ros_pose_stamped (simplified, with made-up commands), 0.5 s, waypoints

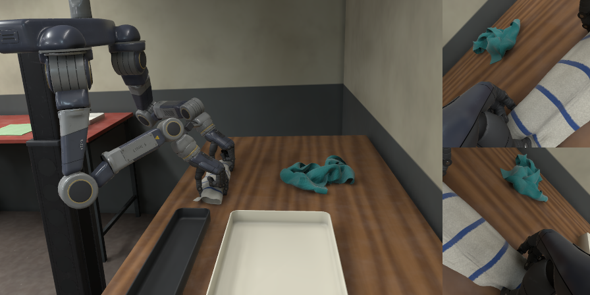R 408 -53 865, 0 0 -100, 98 19 0, 36, tips 15 12 125, 15 83 126, 6 44 74, -10 40 66, -21 39 60. L 407 172 865, 0 0 -100, -98 19 0, 28, tips 15 -16 125, 15 -75 126, 6 -43 75, -10 -40 66, -21 -39 59. Base. Camera 639 -1202 1351, -16 95 -28, 99 15 -6
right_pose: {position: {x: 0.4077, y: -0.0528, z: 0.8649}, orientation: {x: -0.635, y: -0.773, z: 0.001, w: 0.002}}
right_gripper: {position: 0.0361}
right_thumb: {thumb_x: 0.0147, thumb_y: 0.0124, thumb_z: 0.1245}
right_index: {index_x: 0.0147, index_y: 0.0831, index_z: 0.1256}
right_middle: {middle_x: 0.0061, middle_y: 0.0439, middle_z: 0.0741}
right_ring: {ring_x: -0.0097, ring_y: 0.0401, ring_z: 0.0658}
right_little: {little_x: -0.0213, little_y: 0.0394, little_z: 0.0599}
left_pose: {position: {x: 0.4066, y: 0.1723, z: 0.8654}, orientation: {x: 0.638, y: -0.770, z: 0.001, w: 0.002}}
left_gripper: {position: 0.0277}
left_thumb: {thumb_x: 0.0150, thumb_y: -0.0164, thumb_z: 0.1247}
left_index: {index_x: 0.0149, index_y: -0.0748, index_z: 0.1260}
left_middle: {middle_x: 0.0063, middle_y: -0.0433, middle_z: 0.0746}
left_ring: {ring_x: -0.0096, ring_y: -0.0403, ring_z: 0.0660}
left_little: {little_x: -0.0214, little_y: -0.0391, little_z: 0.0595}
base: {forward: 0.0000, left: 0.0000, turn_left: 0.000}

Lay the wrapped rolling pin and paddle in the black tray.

right_pose: {position: {x: 0.4074, y: -0.0529, z: 0.8649}, orientation: {x: -0.634, y: -0.774, z: 0.006, w: 0.002}}
right_gripper: {position: 0.0329}
right_thumb: {thumb_x: 0.0146, thumb_y: 0.0126, thumb_z: 0.1245}
right_index: {index_x: 0.0146, index_y: 0.0775, index_z: 0.1257}
right_middle: {middle_x: 0.0061, middle_y: 0.0431, middle_z: 0.0733}
right_little: {little_x: -0.0211, little_y: 0.0395, little_z: 0.0600}
left_pose: {position: {x: 0.4063, y: 0.1725, z: 0.8650}, orientation: {x: 0.635, y: -0.773, z: -0.001, w: -0.002}}
left_gripper: {position: 0.0068}
left_thumb: {thumb_x: 0.0150, thumb_y: -0.0222, thumb_z: 0.1243}
left_index: {index_x: 0.0151, index_y: -0.0654, index_z: 0.1252}
left_middle: {middle_x: 0.0063, middle_y: -0.0433, middle_z: 0.0747}
left_ring: {ring_x: -0.0096, ring_y: -0.0403, ring_z: 0.0661}
left_little: {little_x: -0.0211, little_y: -0.0391, little_z: 0.0599}
base: {forward: 0.0003, left: -0.0005, turn_left: 0.000}
